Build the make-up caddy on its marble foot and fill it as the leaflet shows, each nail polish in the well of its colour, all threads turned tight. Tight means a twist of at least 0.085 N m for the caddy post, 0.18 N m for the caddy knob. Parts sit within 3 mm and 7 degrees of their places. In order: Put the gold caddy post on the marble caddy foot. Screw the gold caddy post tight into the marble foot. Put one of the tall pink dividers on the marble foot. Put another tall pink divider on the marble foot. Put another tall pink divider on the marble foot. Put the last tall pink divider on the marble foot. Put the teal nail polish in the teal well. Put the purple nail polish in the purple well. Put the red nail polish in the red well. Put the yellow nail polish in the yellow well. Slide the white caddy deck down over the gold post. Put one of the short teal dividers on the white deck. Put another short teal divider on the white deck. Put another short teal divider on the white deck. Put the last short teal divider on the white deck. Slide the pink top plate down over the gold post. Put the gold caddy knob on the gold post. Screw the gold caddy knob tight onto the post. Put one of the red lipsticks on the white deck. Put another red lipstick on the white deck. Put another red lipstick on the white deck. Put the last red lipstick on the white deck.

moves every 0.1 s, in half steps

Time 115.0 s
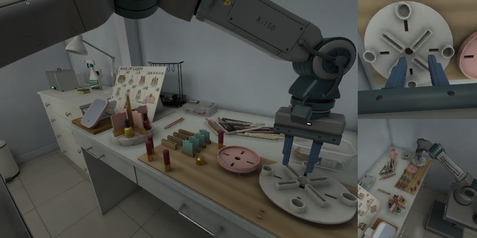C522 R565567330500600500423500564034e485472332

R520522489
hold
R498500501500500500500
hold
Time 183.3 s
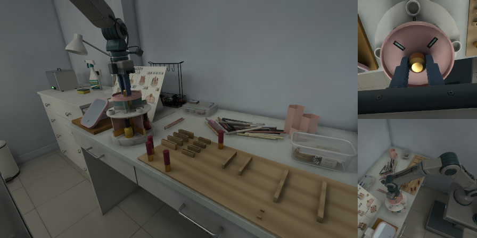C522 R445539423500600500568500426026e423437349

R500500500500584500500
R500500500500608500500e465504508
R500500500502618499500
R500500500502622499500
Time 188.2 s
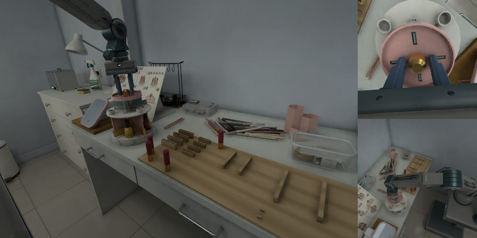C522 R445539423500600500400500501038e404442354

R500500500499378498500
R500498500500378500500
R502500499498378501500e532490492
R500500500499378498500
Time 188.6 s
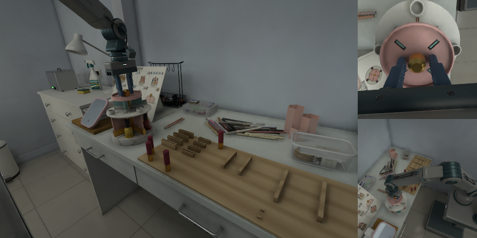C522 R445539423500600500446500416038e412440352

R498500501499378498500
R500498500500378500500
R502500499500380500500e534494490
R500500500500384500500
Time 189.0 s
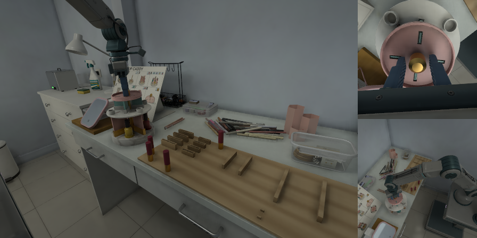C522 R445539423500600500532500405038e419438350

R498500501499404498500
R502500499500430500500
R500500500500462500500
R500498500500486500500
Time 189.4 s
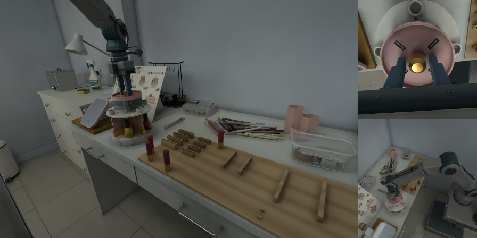C522 R445539423500600500576500435038e423438349

hold
hold
R500500500500502500462
hold
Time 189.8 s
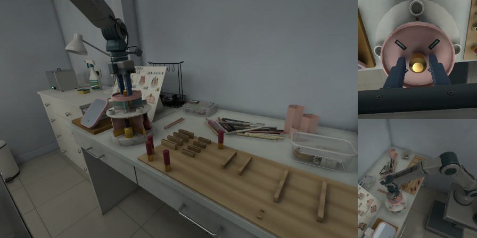C522 R445539423500600500577500436038e423438349

hold
hold
R500500500500504500500
R500500500500524500500
R500500500500552500500e481502505
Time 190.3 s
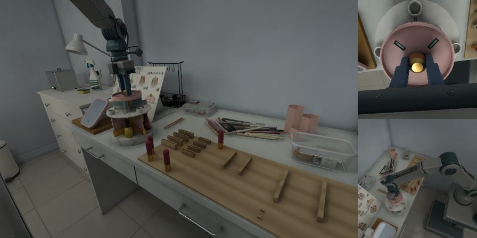C522 R445539423501600500572500430026e423438349

R500500500501584502500
R500500500501608502500
R500500500501618502500e464506509
R500500500502622499500
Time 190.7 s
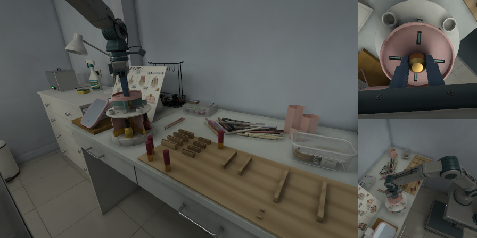C522 R445539423500600500507500400026e417438351

R500500500502622499500
R500500500503622500500
R500500500503622500500e463510512
R500500500503622500500
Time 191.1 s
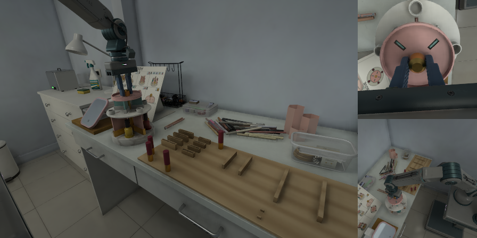C522 R445539423500600500426500432026e409440353

R500500500502622499500
R500500500500622500500
R500500500500622500500e462518513
R499500498502622499500
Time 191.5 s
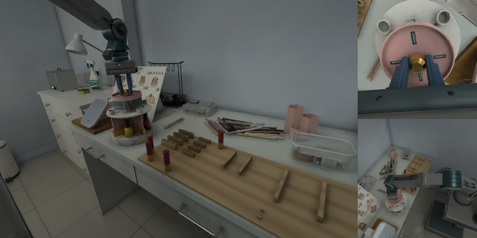C522 R445539423500600500400500504026e402443355

R499500498502620499500
R499500498501620502500e463524512
R499502498501622502500
R499502498500622500500
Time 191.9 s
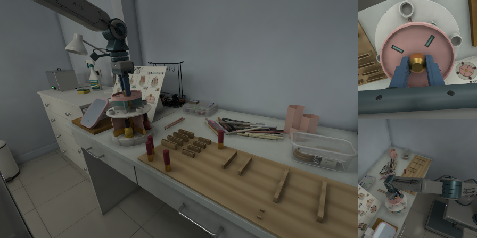C522 R445539423500600500450500586026e394448358

R499502498501622502500
R499502498503622500500e468528511
R500502500502622499500
R498502501500622500500
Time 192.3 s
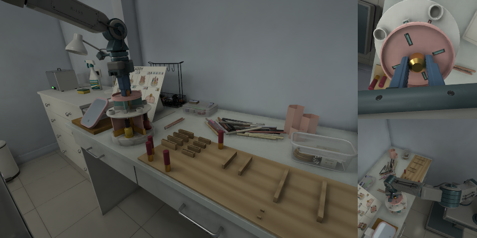C522 R445539423500600500536500593026e388454360

R500502500503622500500e473530512
R497502500503618500500
R498502501502598499500
R498502501502570499500
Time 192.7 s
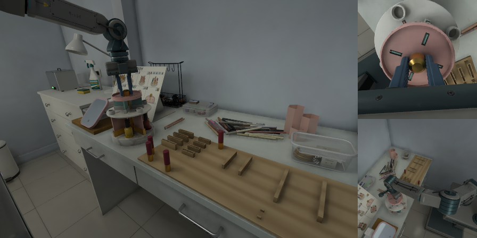C522 R445539423500600500593500536026e384460363

R500502500502538499500
hold
hold
hold
R498500501500500500512
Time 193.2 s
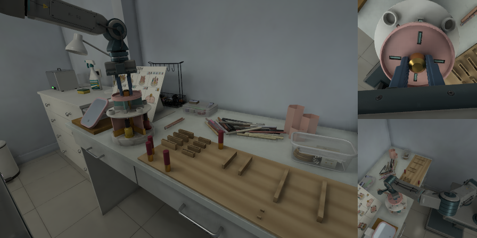C522 R445539423500600500598500520026e383460363

hold
hold
hold
hold
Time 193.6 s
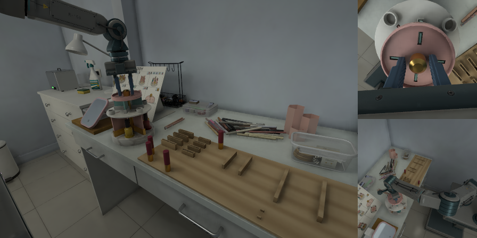C522 R445539423500600500598500520037e383461363

R502500499
R502500499500486500500e497502500
R502500499500464500500
R500500500500434500500
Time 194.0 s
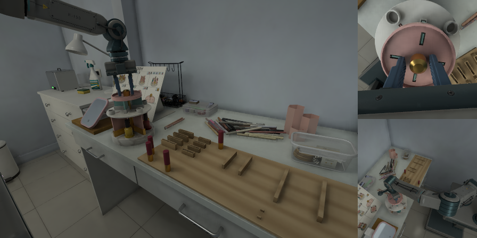C522 R445539423500600500595500532038e383460363

R502500499500406500500
R502500499499388498500e518474490
R500500500499382498500
R500500500499382498500
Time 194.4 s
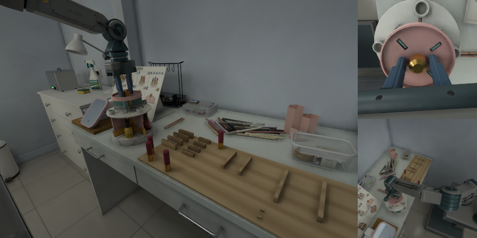C522 R445539423501600500546500589038e387455361

R502498499498382501500e527472488
R502498499498382501500
R500500500499382498500
R500500500499382498500
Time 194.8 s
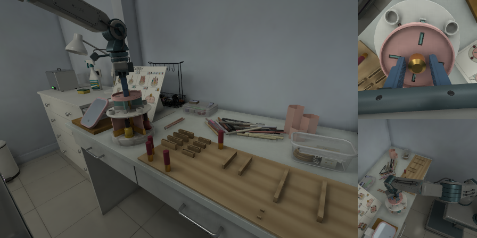C522 R445539423501600500462500593038e394449358

R500498500500384500500e530480489
R502498499498384501500
R502500499497382500500
R500500500499382498500
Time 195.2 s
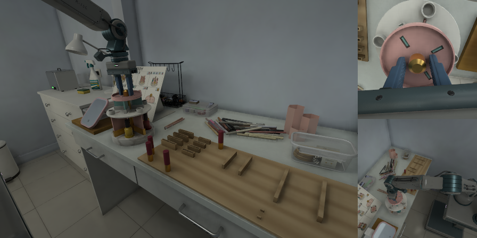C522 R445539423500600500405500532038e401444356

R500500500500382500500e528484490
R500498500500382500500
R500500500499382498500
R500500500499382498500
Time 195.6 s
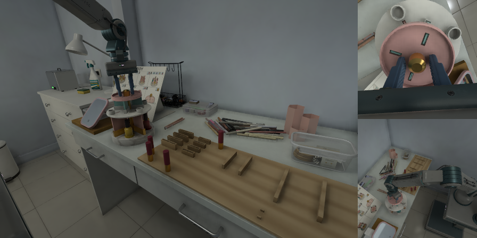C522 R445539423500600500415500448038e407441354

R500500500500382500500
R500500500500384500500e529492491
R500498500499384498500
R500500500499382498500
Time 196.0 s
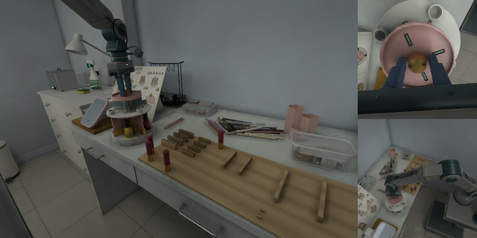C522 R445539423501600500484500401038e414439351

R502500499500382500500
R502500499500396500500
R498498501500418500500e517498496
R498500501500448500500
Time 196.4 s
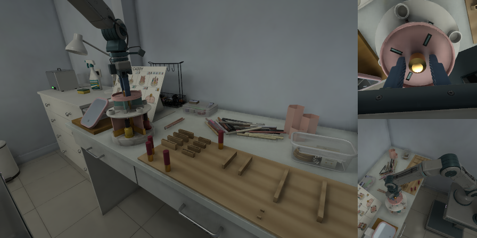C522 R445539423500600500551500414038e421438350

R500500500500478500500
hold
R500498500500500500500
R500500500
R500500500500500500462
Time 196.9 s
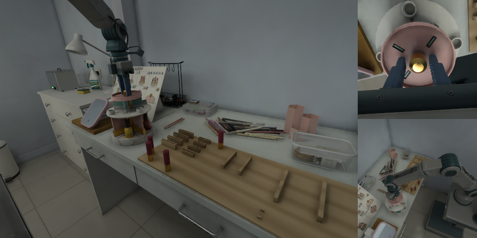C522 R445539423500600500564500423038e421438349

hold
hold
hold
R500500500500514500500
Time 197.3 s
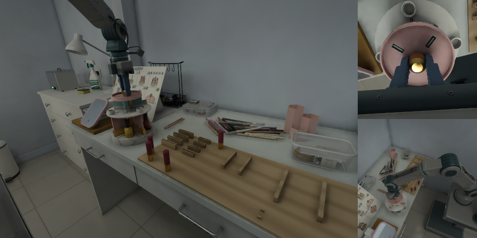C522 R445539423500600500564500423026e421438349

R500500500500536500500
R500500500500566500500
R500500500500594500500
R500500500501610502500
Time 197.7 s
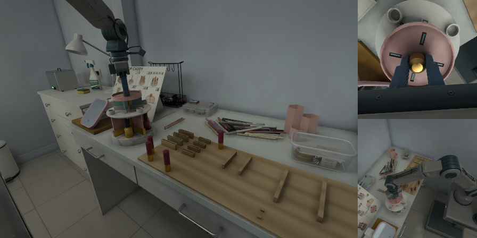C522 R445539423501600500524500403026e418438350

R500500500501616502500e462508511
R500500500501618502500
R500500500502618499500
R500500500502618499500
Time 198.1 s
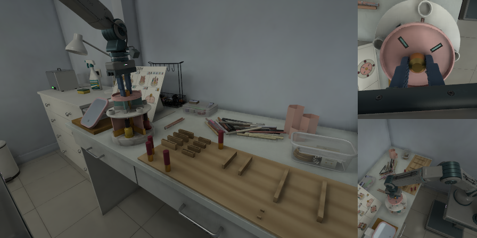C522 R445539423500600500442500418026e411440353

R500500500502618499500
R500500500502618499500e462514511
R500500500503618500500
R500500500502618499500
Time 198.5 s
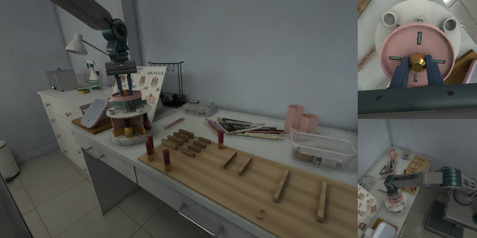C522 R445539423500600500402500481026e404443355

R500500500502618499500e462520513
R500500500500618500500
R500500500502618499500
R499502498502618499500e465522511
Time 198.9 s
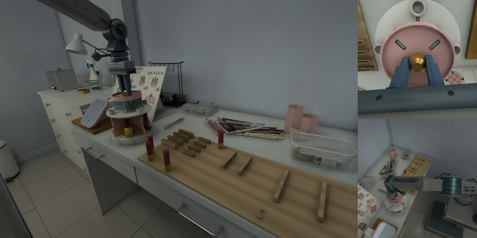C522 R445539423500600500429500571026e397447357

R499502498503618500500
R497502500501618502500e467528514
R498502501501618502500
R498502501501618502500
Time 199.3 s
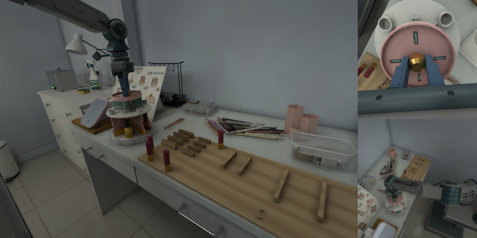C522 R445539423500600500508500600026e390452360

R498502501502618499500e470528511
R498502501502618499500
R498502501503620500500e472532510
R498502501503608500500
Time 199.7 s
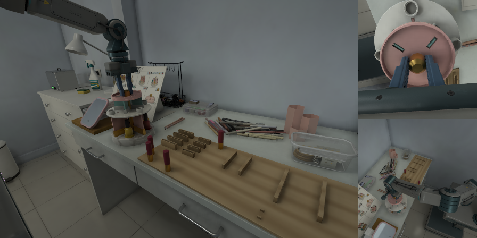C522 R445539423500600500581500559026e385458362

R500502500502584499500
R500502497500554500500
hold
R499500496500508500500
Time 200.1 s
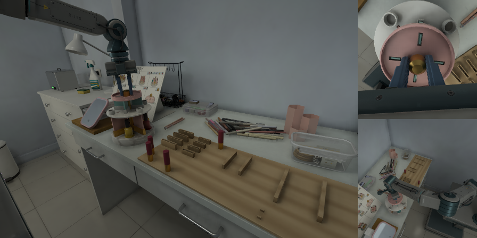C522 R445539423500600500598500521026e383461363

hold
hold
R499500496500500500510
hold
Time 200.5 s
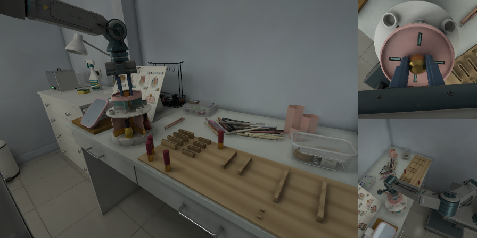C522 R445539423500600501598500520031e383461363

hold
hold
R501492502
R500474500
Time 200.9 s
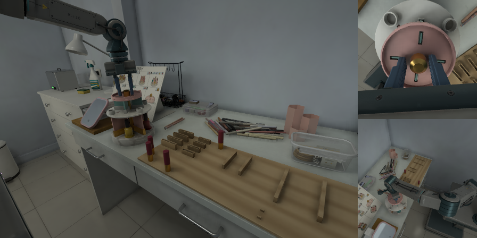C522 R445539423500600501598500520036e383461363

R505456493500496500500
R510446484500494500500e501476486
R522458467500486500500
R535482442497476500500
